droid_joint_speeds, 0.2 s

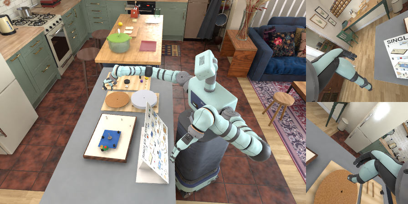R joints 61 71 -23 81 84 -114 88, 596 -486 189, -1 -2 -100, 76 -65 0, 33, tips 13 16 104, 20 62 105, 6 62 106. L joints 114 89 -62 99 129 -117 87, 497 332 391, 0 0 -100, -98 -20 0, 81, tips 13 10 103, 18 -89 104, 3 -90 105. Torso joints 211. Base. Camera 807 667 1089, -34 -65 -68, -89 45 1

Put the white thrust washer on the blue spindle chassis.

[-0.13, 0.18, 0.02, 0.13, 0.13, -0.17, 0.39, 0.59, 0.000, 0.000, 0.000, 0.000, 0.000, 0.000, 0.000, 0.000, 0.000, 0.00, 0.00, 0.00, 0.01, 0.00, 0.00, 0.01, 0.00, 0.000, 0.000, 0.000, 0.000, 0.000, 0.000, 0.000, 0.000, 0.000, 0.000, 0.000, 0.000, 0.00]
